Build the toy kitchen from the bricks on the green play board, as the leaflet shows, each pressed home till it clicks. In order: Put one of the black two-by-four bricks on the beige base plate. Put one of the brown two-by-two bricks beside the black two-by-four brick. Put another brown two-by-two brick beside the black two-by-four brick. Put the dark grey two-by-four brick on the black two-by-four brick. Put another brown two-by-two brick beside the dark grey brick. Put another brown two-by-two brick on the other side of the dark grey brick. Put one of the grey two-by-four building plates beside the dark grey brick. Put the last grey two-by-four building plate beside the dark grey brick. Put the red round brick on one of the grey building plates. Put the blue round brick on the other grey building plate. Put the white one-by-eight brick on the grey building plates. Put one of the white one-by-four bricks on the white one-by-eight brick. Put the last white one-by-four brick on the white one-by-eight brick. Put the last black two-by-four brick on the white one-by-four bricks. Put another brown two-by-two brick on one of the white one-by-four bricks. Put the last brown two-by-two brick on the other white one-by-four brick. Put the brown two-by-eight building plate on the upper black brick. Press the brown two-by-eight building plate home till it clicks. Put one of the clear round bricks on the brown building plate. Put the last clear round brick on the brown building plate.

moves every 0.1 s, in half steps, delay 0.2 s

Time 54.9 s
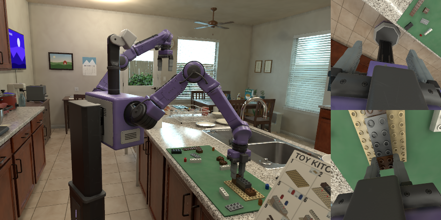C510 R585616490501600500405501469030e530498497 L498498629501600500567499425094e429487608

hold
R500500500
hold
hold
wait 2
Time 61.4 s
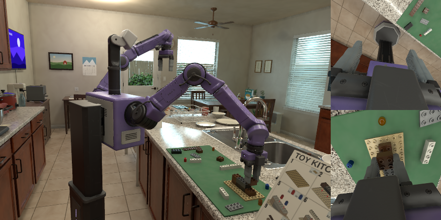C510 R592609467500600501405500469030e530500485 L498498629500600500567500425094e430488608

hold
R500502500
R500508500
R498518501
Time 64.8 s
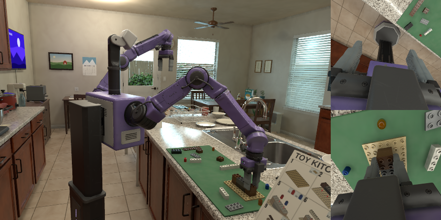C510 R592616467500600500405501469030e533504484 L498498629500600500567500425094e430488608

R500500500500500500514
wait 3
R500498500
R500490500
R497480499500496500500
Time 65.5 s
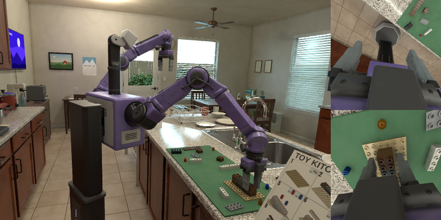C510 R593616467500600500405501469044e533504484 L498499629500600500567500425094e430488608

R493464495500482500500
R486456487498462501500
R474458476498440501500
R465470467500424500500e467474475
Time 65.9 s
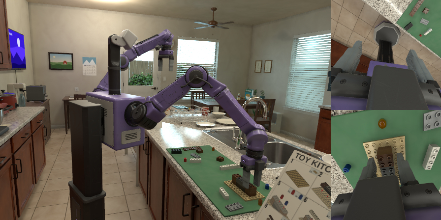C510 R592612467500600500408500462044e531501483 L498499629500600500567500425094e430488608

R457484458500416500500e473478481
R455496455500412500500e480484493
R452504454500410500500e486488499
R452510454499408503500e490492499
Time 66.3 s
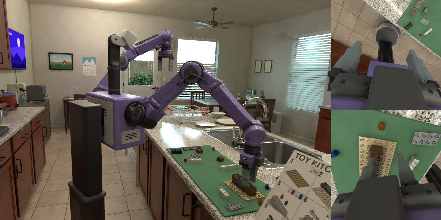C510 R586608461501600500431501428044e526498480 L498498629500600500567500425094e430488608

R452510454498408501500e493492500
R452512454500408500500e495494499
R452514454500408500500e495496499
R452516454500408500500e498500497
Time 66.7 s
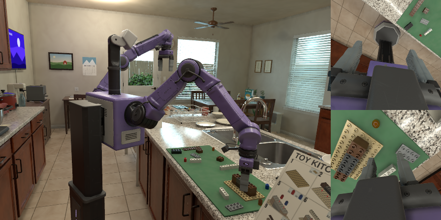C510 R580610455500600500467500406044e525497480 L498499629500600500567500425094e430488608

R456520456498412501500e499502494
R462522462498418501500e502504492
R470524473500432500500e507508496
R481522483500448500500e509510499
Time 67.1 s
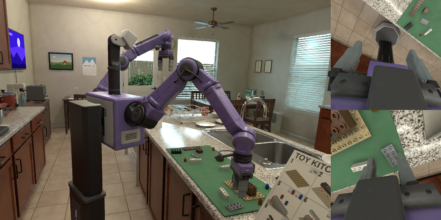C510 R573612448500600500514500401044e524496479 L498498629500600500567500425094e430488608

R490516492500468500500e508508502
hold
hold
hold
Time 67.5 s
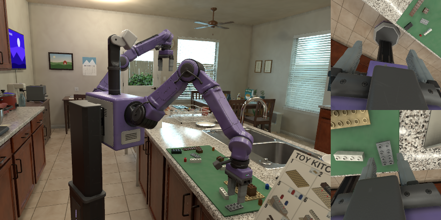C510 R570616445500600500540500408044e525498479 L498498629500600500567500425094e430488608

hold
R499504498
R497524499e514512501
R495544499e526524501
R496550500
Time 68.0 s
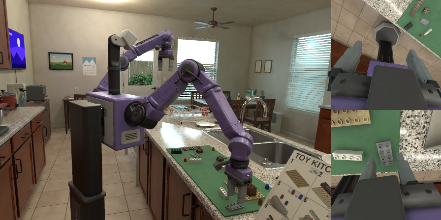C510 R570616445500600500541500409044e526498479 L498499629500600500567500425094e430488608

R497544499
R497528499
R497514499
hold
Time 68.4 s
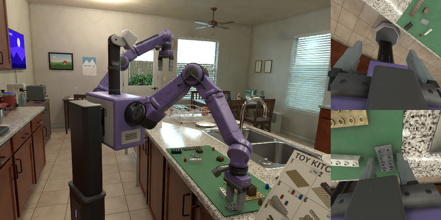C510 R569623445500600500541500409044e529501478 L498499629500600500566500425094e430488608

hold
hold
hold
R500500500500500500460
R500500500500500500460
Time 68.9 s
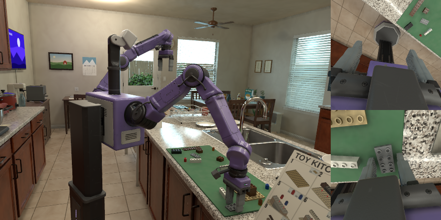C510 R569624445500600500541500409044e530502478 L498499629500600500567500425094e430488608

R500500500500500500460
hold
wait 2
R500498500500500500469
hold
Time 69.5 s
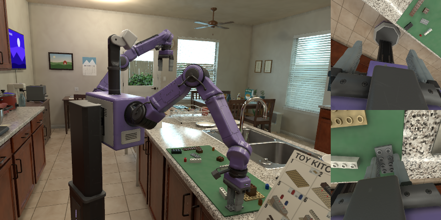C510 R569624445500600500541500409031e530503478 L498499629500600500567500425094e430488608

R500496500
R500486500
R502472503500502500500
R505454513500516500500
R510440529500532500500
R517440545500554500500
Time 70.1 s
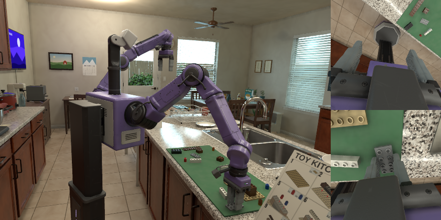C510 R569622445500600500541500409031e529501479 L498499629500600500567500425094e430488608

R523448563500572500500
R528460572500584500500
R532468579500590500500
R533474580500590500500
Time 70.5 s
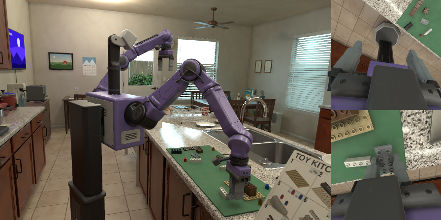C510 R572613452500600500513500401031e528497490 L498498629500600500567500425094e430488608

R534478582503592501500
R535484584502592499500
R533488585502592499500e505518585
R534494587500592500500
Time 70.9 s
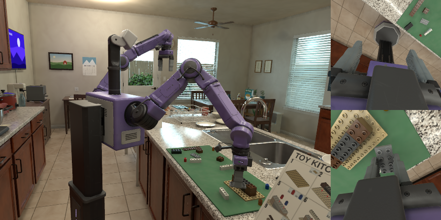C510 R576610462500600499472499404031e528497501 L498499629500600500567500425094e430488608

R533496585500592500500
R534502582500588500500
R529508573502582499500
R523514556502568499500
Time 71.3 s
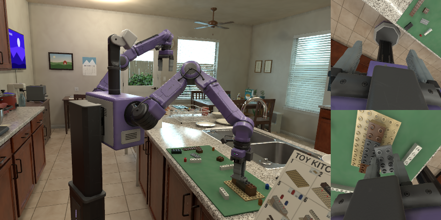C510 R582608477500600499426499433031e529501516 L498499629500600500567500425094e429487608

R515518538502554499500
R508516521500534500500
hold
R502504503500508500500
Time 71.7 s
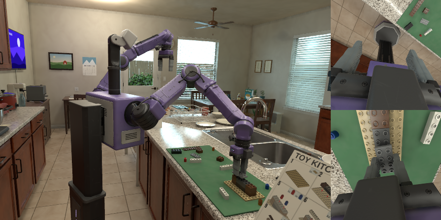C510 R586610485500600500408500461031e529504521 L498499629500600500567500425094e429487608

R501500502
hold
hold
R500502500
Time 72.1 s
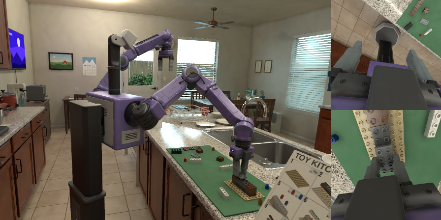C510 R586611487500600500405500469031e530505522 L498499629500600500567500425094e429487608

R499504498
R499506498
R500508500
R500508500
R500508500
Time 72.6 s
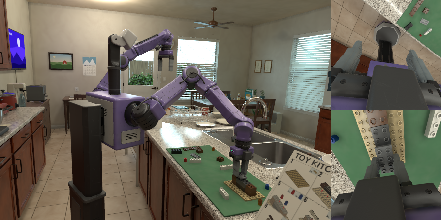C510 R586611486500600500405500468031e530505522 L498499629500600500567500425094e429487608

R500506500
hold
hold
hold
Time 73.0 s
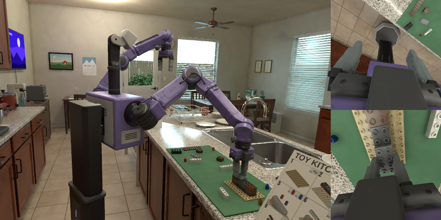C510 R586612486500600500405500468031e531505522 L498498629500600500567500425094e429487608

R500512500
R500520500
R500526500
R500534500e513518502
Re511518503
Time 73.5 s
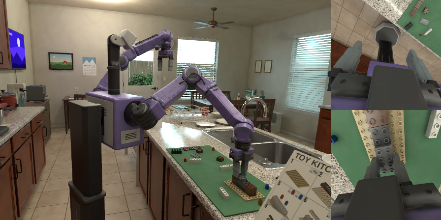C510 R586612486500600500405500468031e531505522 L498498629501600500567499425094e429487608

R500530500
R500516500
R500504500
R500502500
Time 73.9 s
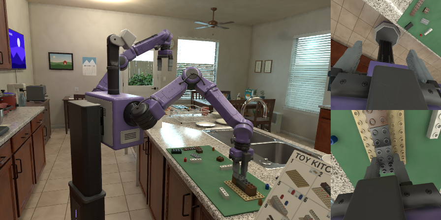C510 R586613486501600500405501469031e531506522 L497498629501600500566499425094e430488608

hold
hold
hold
R500500500500500500500
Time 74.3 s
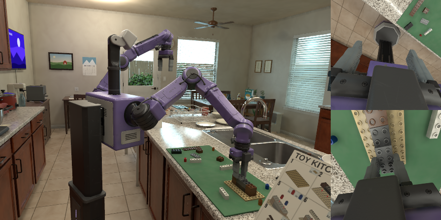C510 R586613486501600500405500469031e531506522 L498499629500600500567500425094e430488608

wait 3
R500500500500500500513
hold
hold
R495486507501500502500
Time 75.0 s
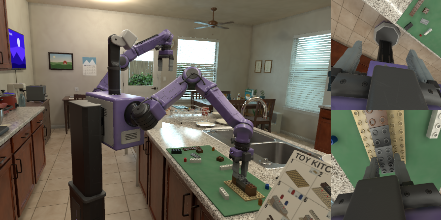C510 R586613486501600500405501469044e531506522 L498499629500600500567500425094e430488608

R489468520501498502500
R475462556501496502500
R459470596500492500500
R443486628500490500500e425478574
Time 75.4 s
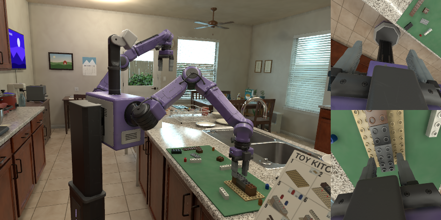C510 R586612487500600500405500468044e530505523 L498499629500600500567500425094e430488608

R435498647500488500500
R431506651500488500500
R432510653501488502500e419486556
R431512651501488502500e431476529
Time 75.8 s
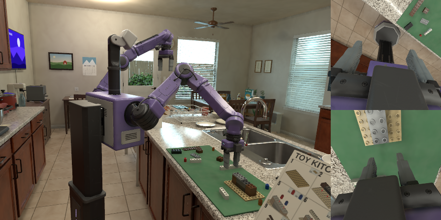C510 R579608504501600500407500464044e519501532 L498498629500600500567500425094e430488608

R431512651501488502500e445468504
R430512654501488502500e456466488
R431510656500488500500e469472486
R432508658502488499500e473482493
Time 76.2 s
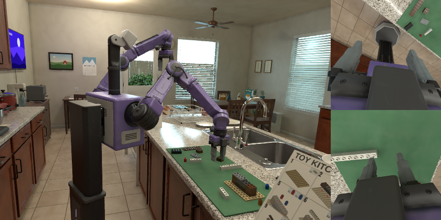C510 R569610527500600500409500458044e508498539 L498499629500600500567500425094e430488608

R434508657502488499500e482490497
R435510651503488501500e492498502
R436512641503488501500e497506511
R449516615503490501500e505512513
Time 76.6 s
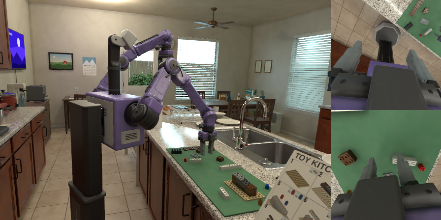C510 R557612553500600499412500452044e502495538 L498499629500600500567500425094e430488608

R463524587e508518518
R477522553e510516513
R488516528500498500500
R494508510500498500500
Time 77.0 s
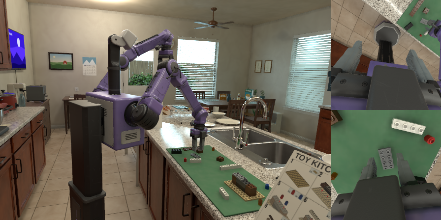C510 R550614570500600500415500448044e503496540 L498499629500600500567500425094e430488608

hold
hold
R500500500
hold
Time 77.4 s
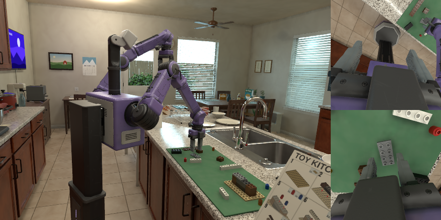C510 R548616573500600500415500447044e503498542 L498499629500600500567500425094e430488608

R500518500
R497540502
R497552502
R497548502
R498532501
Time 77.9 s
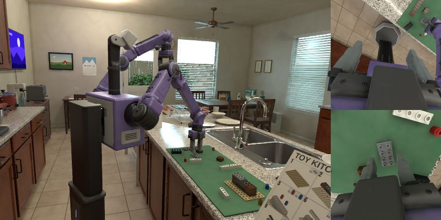C510 R548618573500600500415500447044e504499542 L498498629500600500567500425094e430488608

hold
hold
hold
hold
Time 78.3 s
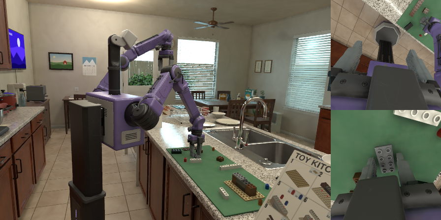C510 R548624573500600500415500447044e506502544 L498499629500600500567500425094e430488608

hold
R500500500500500500460
R500500500500500500460
R500500500500500500461
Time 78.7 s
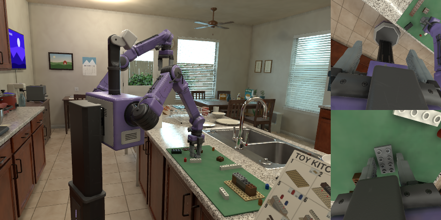C510 R548624573500600500415500447044e506502545 L498499629500600500567500425094e430488608

hold
R502498499
R502478496
R505454488
R519440454500502500500
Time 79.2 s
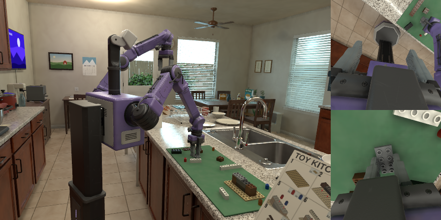C510 R548624573500600500415500447031e506502545 L498499629500600500567500425094e430488608

R536438412500506500500
R553450372500510500500
R563466350500512500500
R569478340500512500500
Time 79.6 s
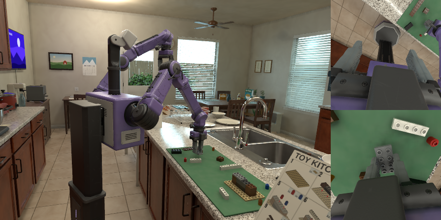C510 R551616566500600500415500448031e505497540 L498499629500600500567499425094e430488608

R569484337498510501500
R568484335498510501500
R568484335498510501500
R567486333498512501500
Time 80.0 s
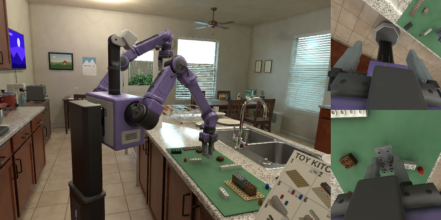C510 R563611539500600501411500454031e512491523 L498499629500600500567500425094e430488608

R567486333499512498500
R569486332499512498500
R570486334499510498500
R570486334497510499500
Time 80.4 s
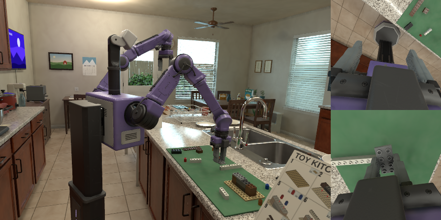C510 R572609517500600501409500459031e517490513 L498499629500600500567500425094e430488608

R570484334497510499500e537522413
R568488338497512499500
R565492346497510499500
R553504372497510499500
